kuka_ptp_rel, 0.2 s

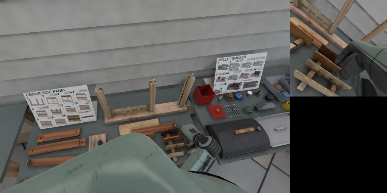R joints -18 -6 108 32 -82 -57, 414 231 839, 0 1 -100, 24 97 1, 22, tips 19 36 149, 27 77 150, 5 77 149, -16 77 145. Torso joints 725. Base. Head 63 54. Camera 63 65 1696, 27 53 -81, 89 -45 0

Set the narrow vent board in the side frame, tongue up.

PTP_REL {A1 1.93, A2 0.14, A3 -3.48, A4 0.88, A5 1.86, A6 -3.43}
GRIP(22.3)
